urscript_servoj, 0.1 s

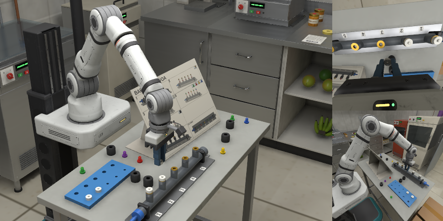R joints 22 32 95 0 54 -22, 578 -212 111, -1 0 -100, 0 -100 0, 20. Torso joints 495. Camera 1303 -1326 987, -47 75 -46, 85 53 -1
servoj([0.3877, 0.5537, 1.6579, -0.0033, 0.9401, -0.3893])
rq_move(209)
set_torso([0.495])

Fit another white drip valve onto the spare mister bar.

servoj([0.3438, 0.6104, 1.5269, 0.0014, 1.0108, -0.3480])
rq_move(220)
